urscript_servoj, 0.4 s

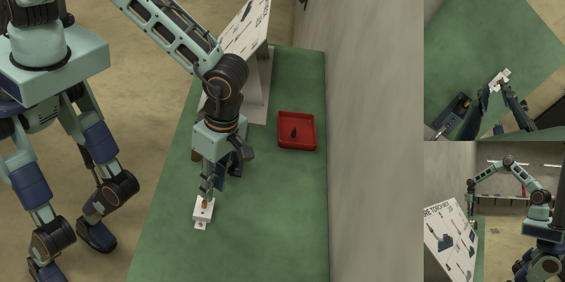R joints 18 45 30 84 -25 57 -161, 600 12 83, 0 0 -100, -2 -100 0, 28. Torso joints 338. Base. Camera 983 -537 828, -43 60 -68, 76 64 8
servoj([0.3167, 0.7903, 0.5197, 1.4642, -0.4286, 1.0009, -2.8176])
rq_move(203)
set_torso([0.338])
set_base([0.000, 0.000, 0.0000])

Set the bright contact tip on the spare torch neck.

servoj([0.3190, 0.7929, 0.5168, 1.4648, -0.4324, 0.9973, -2.8196])
set_base([0.000, 0.000, -0.0002])
